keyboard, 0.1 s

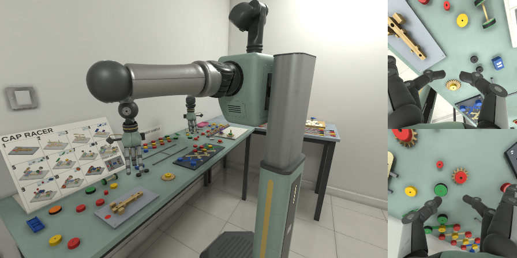R -25 387 1341, 1 100 -4, 28 -4 -96, 41, tips 0 -30 145, 23 101 131, 0 29 147, -23 100 131. L -261 348 709, 0 100 0, -33 0 94, 24, tips 0 22 129, 23 -102 129, 0 -20 131, -23 -102 129. Base. Camera 460, 0 27 96, 100 1 0

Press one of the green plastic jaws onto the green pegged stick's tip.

R> a1 f7 w7 e1
